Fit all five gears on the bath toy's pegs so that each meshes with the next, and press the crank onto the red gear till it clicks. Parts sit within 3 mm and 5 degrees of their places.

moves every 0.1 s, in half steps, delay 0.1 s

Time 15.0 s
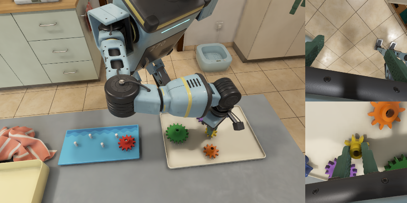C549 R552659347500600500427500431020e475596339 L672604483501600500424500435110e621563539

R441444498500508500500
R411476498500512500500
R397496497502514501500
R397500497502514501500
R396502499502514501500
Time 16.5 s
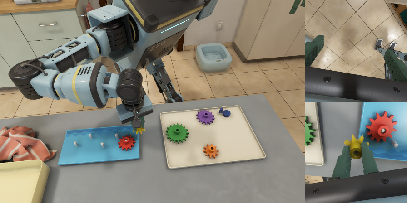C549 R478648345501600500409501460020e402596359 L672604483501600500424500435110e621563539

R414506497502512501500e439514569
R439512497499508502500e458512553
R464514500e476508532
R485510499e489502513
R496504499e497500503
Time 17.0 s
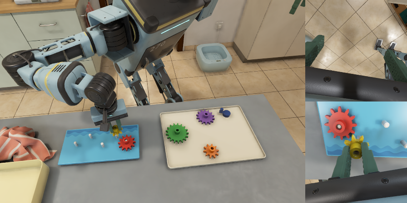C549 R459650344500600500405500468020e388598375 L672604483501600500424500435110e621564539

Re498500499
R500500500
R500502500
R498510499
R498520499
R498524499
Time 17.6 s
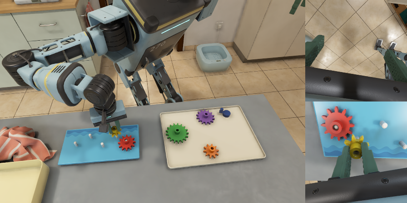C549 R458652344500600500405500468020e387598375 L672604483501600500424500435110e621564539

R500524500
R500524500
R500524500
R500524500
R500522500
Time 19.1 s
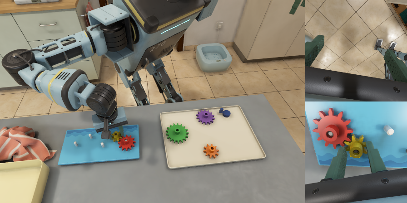C549 R458659344501600500405501468036e387598375 L672604483501600500424500435110e621564539

R562458505499494502500
R591476507499490502503
R605490508502488501500
R608498507502488501500e591488414
R609502510500488500500e599484421
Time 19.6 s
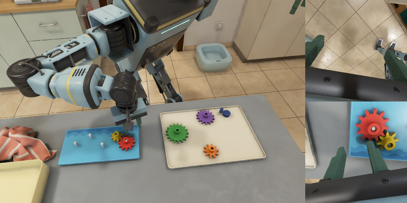C549 R478651346500600500408500461039e400597360 L672604483501600500424500435110e621564539

R610502508498490499500e604484431
R610500508500490500500e605486440
R605500508500488500503e607494451
R599502508501488498500e598496463
R581508506501490498500
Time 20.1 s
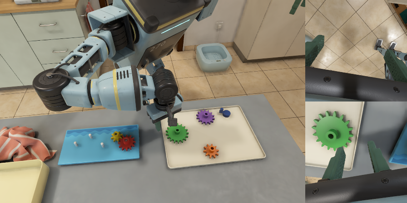C549 R508652348500600500413500451042e428593343 L672604483501600500424500435110e621564539

R554514503
R529514502
R510508502
hold
hold
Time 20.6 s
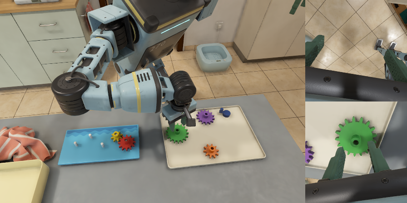C549 R518654349500600500414500448042e442594339 L672604483501600500424500435110e621564539

hold
R501522498
R503544499498498499500
R503548499
R501538498
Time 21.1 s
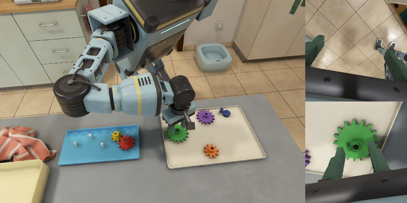C549 R518660349501600500415500448042e442596339 L672604483501600500424500435110e621564539

R500522500
R500508500
hold
R500500500500500500460
R500500500500500500460
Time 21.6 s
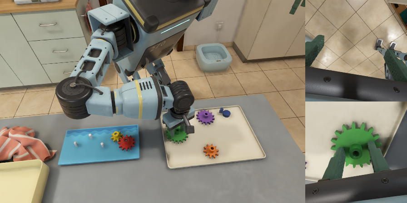C549 R518664349501600500415500448038e442598339 L672604483501600500424500435110e621564539

R500500500500500500462
hold
hold
hold
R500476500
R498448499
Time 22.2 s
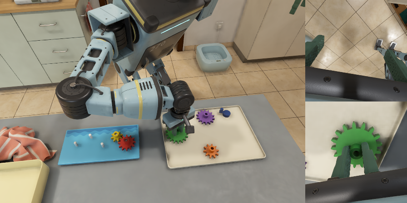C549 R518664349500600500415500448021e442598339 L672604483501600500424500435110e621564539

R485424499500502500500e483462505
R467418497500506500500
R436444490502510501500
R411480483502516501500
R397498478500518500500
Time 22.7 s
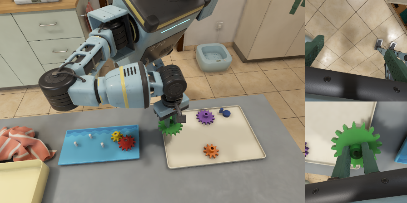C549 R506647346501600500411501454021e428592343 L672604483501600500424500435110e621563539

R395502479500518500500
R397502480502518501500
R397502480501518503500
R397502480499516502500
R397500480500516500500
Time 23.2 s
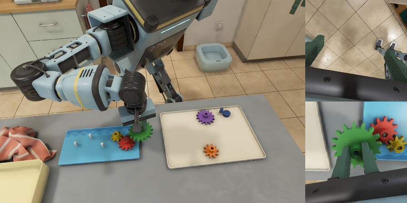C549 R477648341501600500405500469021e402596358 L672604483501600500424500435110e621563539

R397500480500518500500
R397502478500518500500e436514572
R404504478500518500500e450518569 Le503504499
R415506482500518500500
R438512488
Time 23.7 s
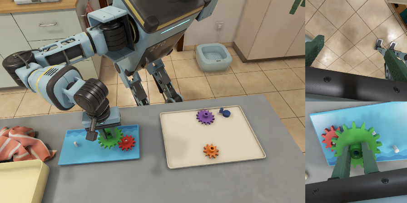C549 R453648336501600500401501484021e388599374 L672603483501600500424500435110e621564539

R462516495499504502500
R482510496
hold
hold
hold
R500512500
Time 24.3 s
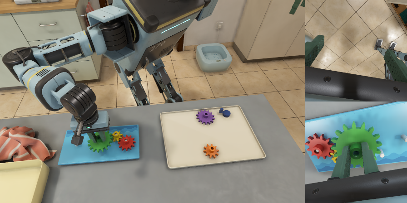C549 R446650334500600500401500487021e384599381 L672604483501600500424500435110e621564539

R499524502500502500500
R499526502
R499522502
R500522500
R500524500
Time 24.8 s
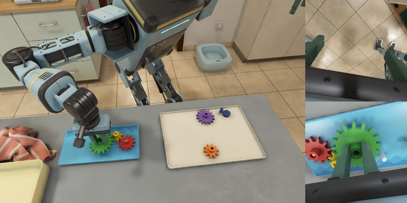C549 R446655335500600500401500488021e384599381 L672604483501600500424500435110e621564539

R500524500
R500522500
R502514501
hold
R500502500
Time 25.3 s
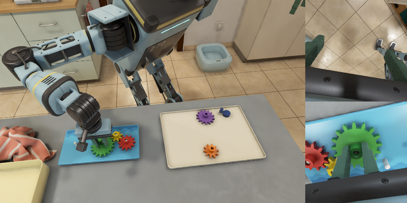C549 R446661335500600499401500488021e384599380 L672604483501600500424500435110e621564539

hold
R500502500501500498515
hold
hold
hold
R500496500
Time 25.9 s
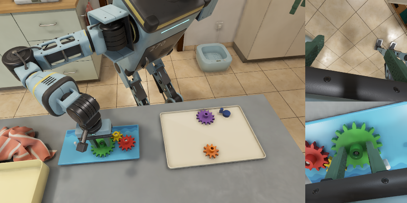C549 R446661335500600500401500488036e384599381 L672604483501600500424500435110e621564539

R500474500e497506501
R508452501e501506498
R539452497500494500500e518500468
R574464495499488502500
R596482494499486502500
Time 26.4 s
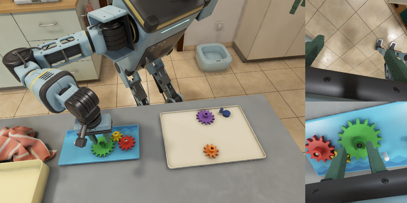C549 R451653334501600500401501485036e388599374 L672604483501600500424500435110e621564539

R602494494500486500503
R604500495502486501500
R605500493500486500500
R606500494500484500500
R605500493500484500500e587486436
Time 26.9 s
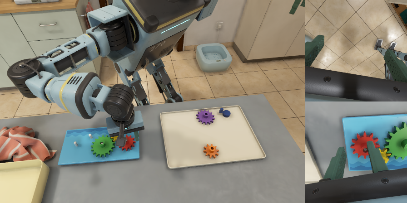C549 R476651333500600500404500474039e403596357 L672604483501600500424500435110e621564539

R605500493500486500500e588486445
R605498493499486497500e592486452
R604500495499484497500
R605500493498484499500
R605500493500486500500
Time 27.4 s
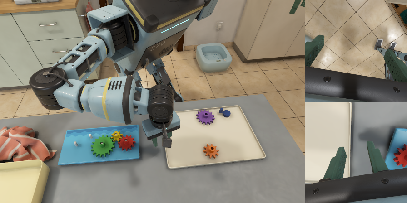C549 R505651331500600500408500460039e428593343 L672604483501600500424500435110e621564539

R606500494500486500503
R605500493498484499500
R603500492498484499500e598496493
R598500493498486499500e594494500
R589502494498486499500e590500505
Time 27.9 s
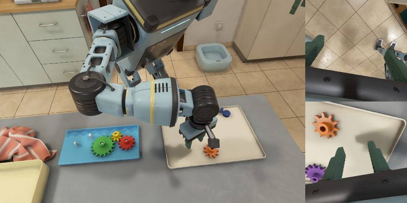C549 R533652330500600500415500447042e457592338 L672604483501600500424500435110e621564539

R567506497501490498500e566502507
R539512497
R516508497498498499500
hold
hold
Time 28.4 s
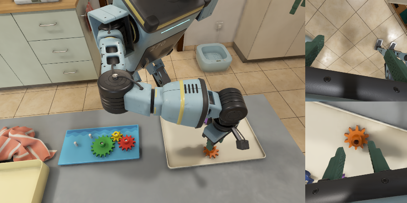C549 R549654329500600500419500441042e472593339 L672604483501600500424500435110e621564539

R500500500
R500502500
R500516500
R498532499500502500500
R498540499
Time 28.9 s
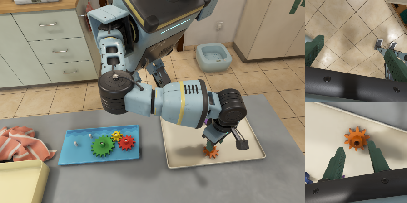C549 R549657329500600500419500441042e472594339 L672604483501600500424500435110e621564539

R498540499
R500534500
R500524500
R500512500
hold
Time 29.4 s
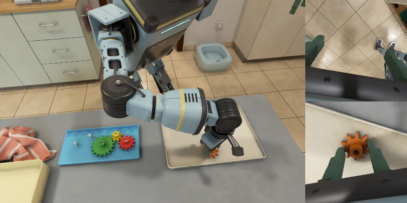C549 R548664329500600500419500442042e473598339 L672604483501600500424500435110e621564539

hold
R500500500500500500460
R500500500500500500460
R500500500500500500466
hold
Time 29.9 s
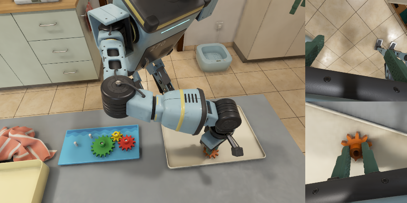C549 R548665329500600500419500442021e473598339 L672604483501600500424500435110e621564539

hold
hold
R500476500
R498450499
R489424502
R472418507502502501500
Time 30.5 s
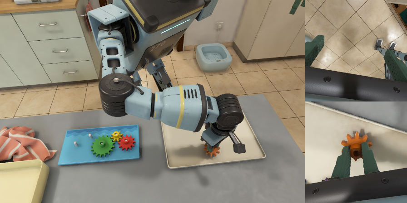C549 R548658329500600499419500442020e472596339 L672604483501600500424500435110e621564539

R442442509502504501500
R412476513502506501500
R397496514502506501500e398492499
R395502515500506500500
R396502516500506500500
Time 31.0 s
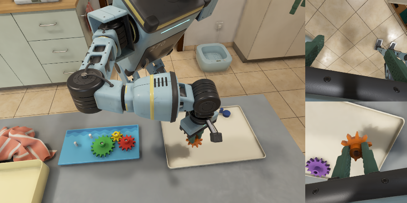C549 R528647331501600500416500445020e454590338 L672604483501600500424500435110e621564539

R396502516502506501500
R396502516502506501500
R395502515502508501500
R396502516502508501500
R396502516502506501500
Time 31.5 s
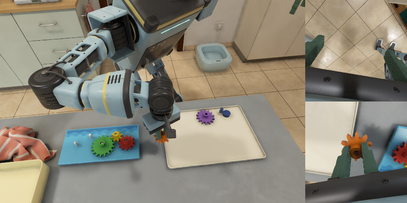C549 R497647336501600500413501451020e420593346 L672604483501600500424500435110e621564539

R397502514499506502500
R397502514499506502500
R397502514500506500500
R397502514502506501500
R397502514502506501500
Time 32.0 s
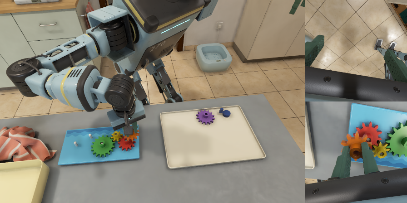C549 R469648340501600500410501456020e396597364 L672604483501600500424500435110e621564539

R397502514500506500500e431520590 Le499500502
R397502514500508500500
R399502515500508500500
R403504514499506502500
R415506512499506502500e469514580
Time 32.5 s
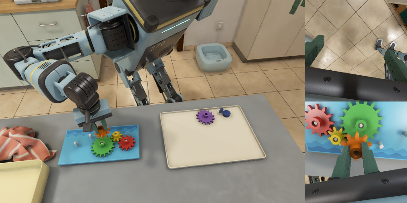C549 R441648344501600500407501462020e380601390 L672604483501600500424500435110e621564539

R438512507e482512555
R462516505e489506536
R482512502e496504516
R496504501
hold
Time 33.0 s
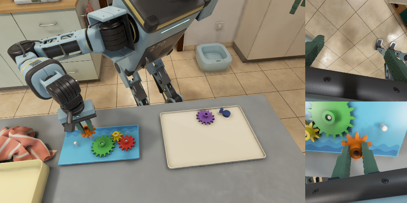C549 R432651345500600500407500464020e377603399 L672604483501600500424500435110e621564539

hold
R501510496
R499522496500498500500
R499526496
R501524498
R502522501
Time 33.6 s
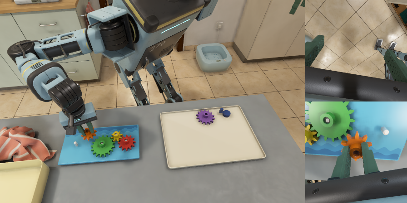C549 R432655344500600500407500463020e377603398 L672604483501600500424500435110e621564539

R500526500
R500526500
R500522500
R501514498
R501508498
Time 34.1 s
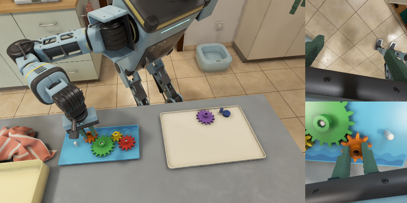C549 R432660345500600500407500463020e377602398 L672604483501600500424500435110e621564539

hold
hold
R501506498501500498516
Re502508501
hold
hold
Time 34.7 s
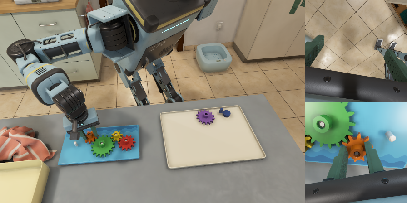C549 R432661344500600500407500462036e377603398 L672604483501600500424500435110e621564539

R500488500
R500460500
R523448500500498500500
R563456502500492500500e517498447
R595474502500488500500e529494419
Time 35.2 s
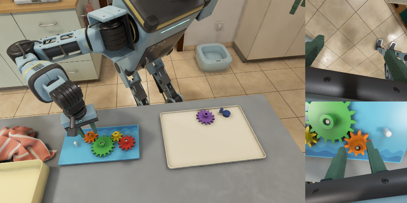C549 R434654344501600500407501462036e377602397 L672604483501600500424500435110e621564539

R608490501500488500500e540488406
R609498503500488500503
R610500508500486500500
R610502512500488500500
R612502515500490500500
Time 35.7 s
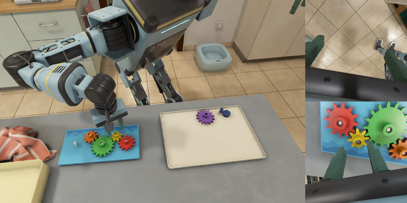C549 R462651345500600500412500452039e389599372 L672604483501600500424500435110e621564539

R610500519500488500500
R609498522500484500500
R608500524501484498500e602480429
R608500526501484498500e607478439
R605498527500484500500e613482447
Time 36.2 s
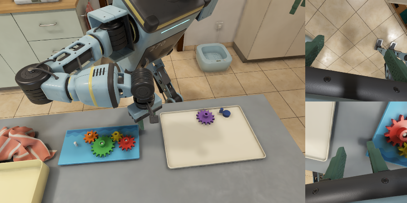C549 R495652351500600500420500440039e421593346 L672604483501600500424500435110e621564539

R606500530500486500500e614488456
R608498531500486500500e617488466
R607498532500486500500
R605500532499486497503
R605500532499486497500
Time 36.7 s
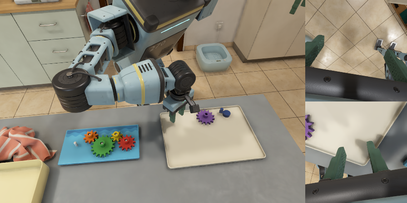C549 R524651360500600500429500430039e453590338 L672604483501600500424500435110e621564539

R604500529500486500500e609492503
R599502527500486500500
R579510522499488497500
R550520516
R525516507
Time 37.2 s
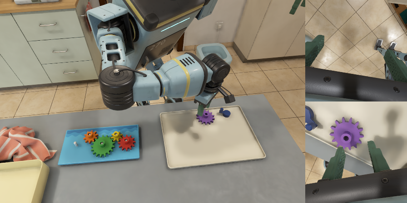C549 R547653367500600500437500422042e475590340 L672604483501600500424500435110e621563539

R509508503500500500500
hold
hold
hold
hold
R500522500
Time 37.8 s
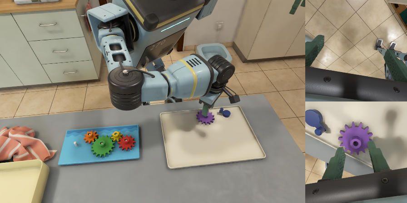C549 R551655368500600500438500422042e479591341 L672604483501600500424500435110e621563539

R500544500
R500548500
R500538500
R502522501
hold
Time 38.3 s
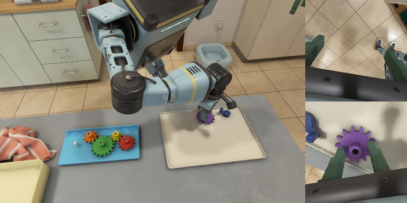C549 R551663368500600500438500422042e479596341 L672604483501600500424500435110e621563539

hold
R498500499500500500460
R498500499500500500460
R500500500500500500467
hold
